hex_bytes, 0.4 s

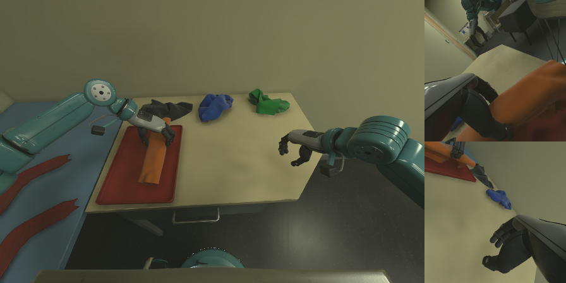R 244 416 268, 0 100 0, -42 0 91, 30, tips 15 24 124, 21 69 125, 4 69 125. L -183 430 336, 0 100 0, -100 0 -6, 54, tips 15 -3 124, 20 -72 126, 5 -72 126. Base. Head 0 52. Camera 1328, 0 78 62, 100 0 0

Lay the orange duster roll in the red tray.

800800800800800800AE98008008008008008008008008007FA81E82B800800800965800800800800800800800800800800800800800800
